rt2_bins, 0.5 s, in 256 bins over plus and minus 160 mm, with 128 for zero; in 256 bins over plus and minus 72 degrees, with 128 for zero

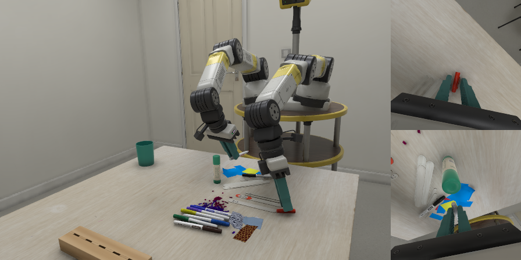R 646 -31 84, -52 13 -85, -24 -97 0, 11. L 816 205 26, 1 27 -96, 88 45 14, 23. Camera 1534 377 424, -82 -52 -24, -53 85 -5

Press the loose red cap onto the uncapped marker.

0 128 128 128 128 128 128 255 128 129 122 128 128 128 201
